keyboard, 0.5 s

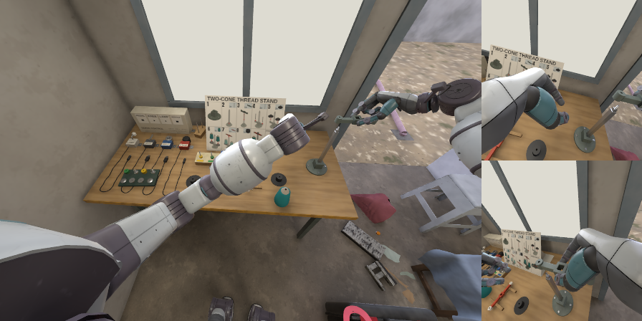R 470 431 563, -67 74 -5, -7 0 100, 13, tips 21 35 152, 23 81 155, 9 56 78. L 243 478 518, 62 75 25, 37 0 -93, 8, tips 21 -38 153, 24 -78 155, 8 -55 93. Base. Camera 752, 0 78 63, 100 0 0

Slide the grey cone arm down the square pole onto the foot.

R> a49 f22 s5 e1 j1 x13
